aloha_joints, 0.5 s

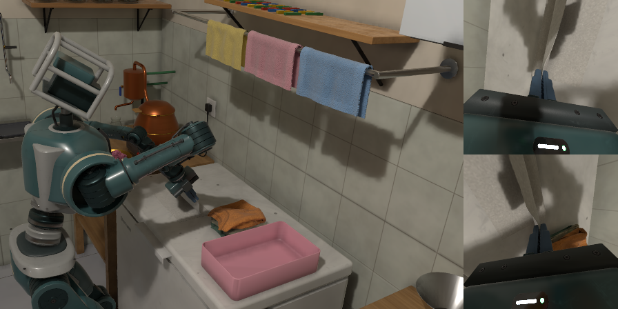R joints 113 7 -125 110 -116 61 23, 471 -5 78, 56 1 -83, 83 2 56, 2. L joints 47 66 -56 123 -121 57 -40, 470 211 76, 52 -34 -78, -83 -1 -56, 2. Torso joints 389. Base. Camera -287 -1385 927, 51 77 -39, 85 -52 8
[0.812, 1.153, -0.972, 2.155, -2.109, 0.994, -0.706, 0.02, 1.972, 0.121, -2.184, 1.923, -2.027, 1.064, 0.393, 0.02, 0.389, 0.000, 0.000, 0.000]

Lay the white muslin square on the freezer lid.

[0.566, 1.257, -0.992, 2.296, -2.559, 0.767, -0.479, 0.00, 1.882, 0.016, -2.266, 2.054, -2.346, 1.266, 0.749, 0.01, 0.389, 0.000, 0.000, 0.000]
